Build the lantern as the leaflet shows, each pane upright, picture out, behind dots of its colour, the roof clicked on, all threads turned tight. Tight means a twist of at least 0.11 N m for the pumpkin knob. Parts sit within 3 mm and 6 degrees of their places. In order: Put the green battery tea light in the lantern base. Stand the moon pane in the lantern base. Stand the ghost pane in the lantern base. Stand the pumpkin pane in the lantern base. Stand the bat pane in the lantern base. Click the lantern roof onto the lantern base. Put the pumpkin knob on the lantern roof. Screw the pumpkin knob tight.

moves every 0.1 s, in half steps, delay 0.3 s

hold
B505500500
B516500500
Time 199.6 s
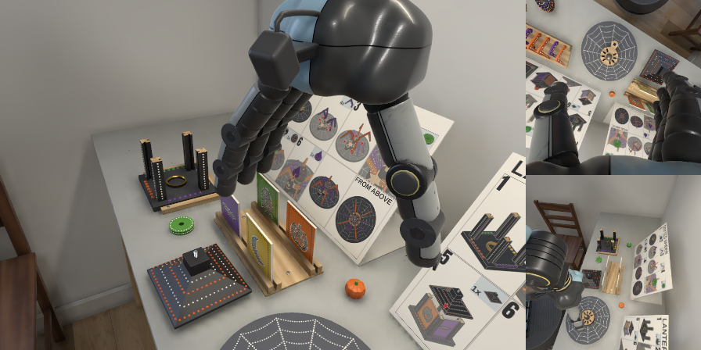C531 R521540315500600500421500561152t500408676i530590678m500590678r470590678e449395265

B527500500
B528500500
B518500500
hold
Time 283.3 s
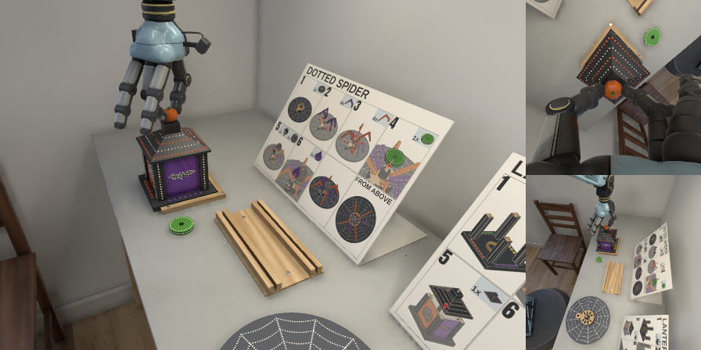C531 R458563429500600500455500410025t500474675i530611668m500523677r470610668e470438329

R500502500498600500500i500493504r500491504
R500502500500600500500
R500502498500600500500
R500502498498600498500
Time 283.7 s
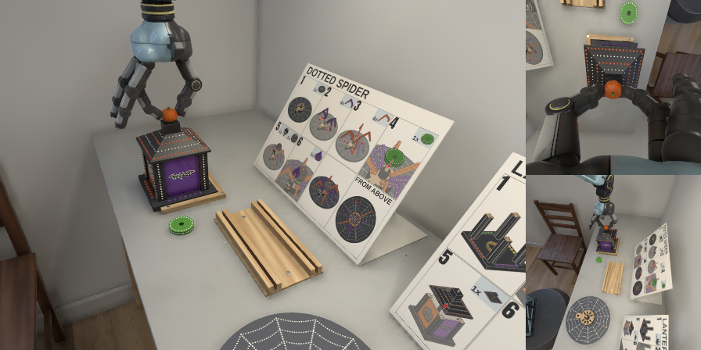C531 R458563429500600500409500459025t500474675i530602673m500523677r470601673e462433331

R500502500498600500500i500499500r500499501
R500502500500600500500
R500502500500600500500i500498500
R500502500500600498500i500497501
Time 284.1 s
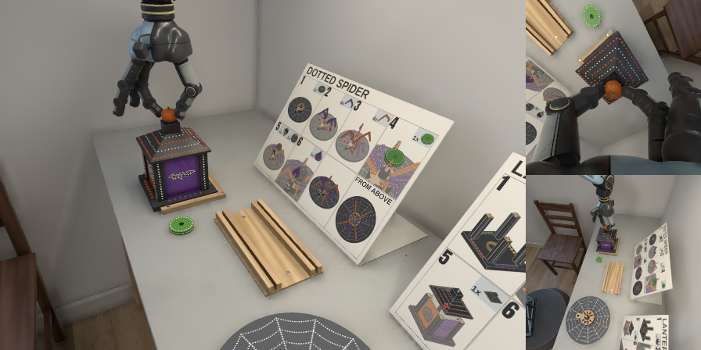C531 R458563430500600500404500529025t500474675i530599675m500523677r470595675e453429334

R500502500500600498500
R500502500500602500500
R500502500500604500500
R500502500500604500500
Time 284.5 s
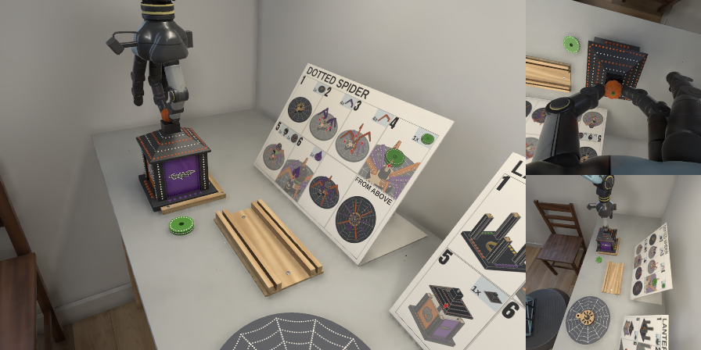C531 R458563430500600500446500584025t500474675i530596676m500523677r470595676e445427336

R500502500500604500500
R500502500500604500500
R500502500500604500500
R500502500500604498500
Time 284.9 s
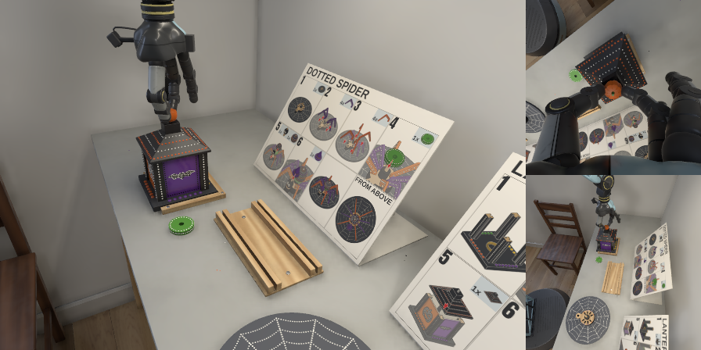C531 R458563430500600500526500597025t500474675i530595676m500523677r470595676e433425340

R500502500500604498500
R500502500500604500500
R500502500500604500500
R500502498500604500500
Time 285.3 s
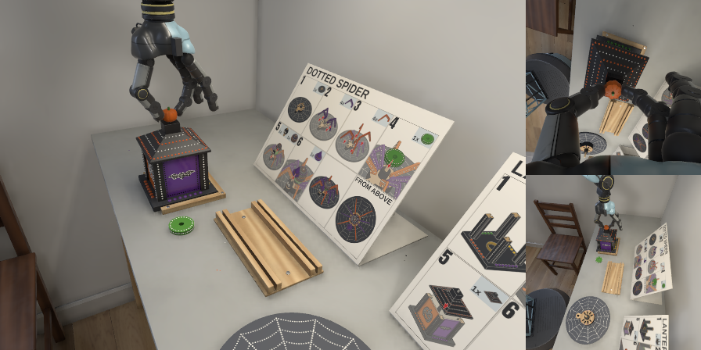C531 R458563430500600500579500561025t500474675i530595676m500523677r470595676e426426342

R500502498500604498500
R500502500500602498500
R500502500500600498500
R500502500500600500500
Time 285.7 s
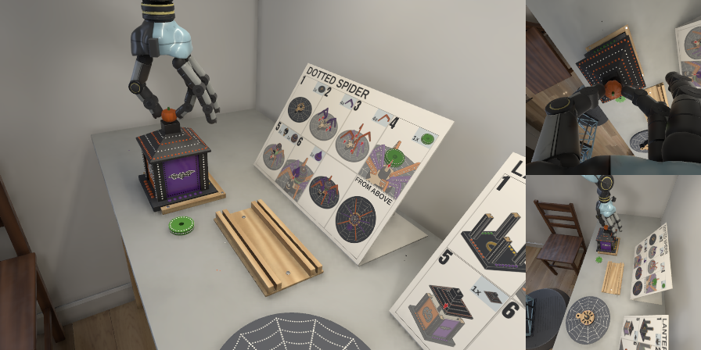C531 R458563430500600500600500492025t500474675i530595676m500523677r470595676e417427345

R500502498500600500500
R500502498500600498500
R500502498500600498500
R500502500500600498500
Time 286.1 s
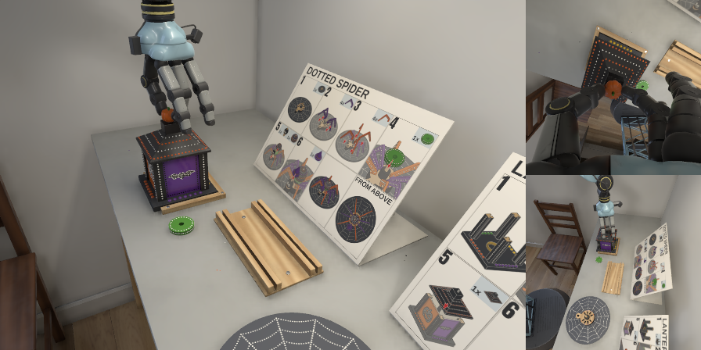C531 R457563430500600500569500428025t500474675i530595676m500523677r470595676e409429348

R500502500500594500500
R500502500500586500500
R500502498500560500500
hold
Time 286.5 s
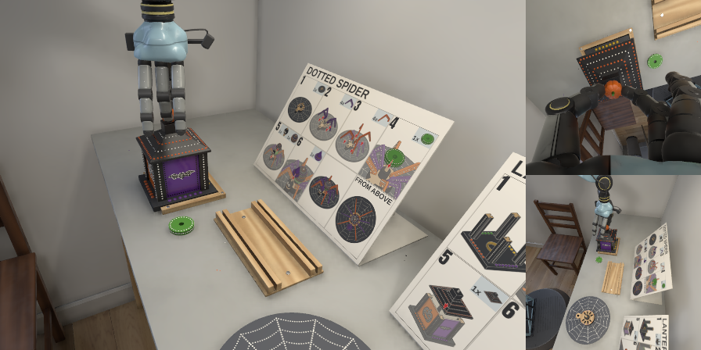C531 R457563430500600500506500400025t500474675i530595676m500523677r470594676e400432351

hold
hold
R500500500500500498500t500508497m500488496
Rt500502499m500497499
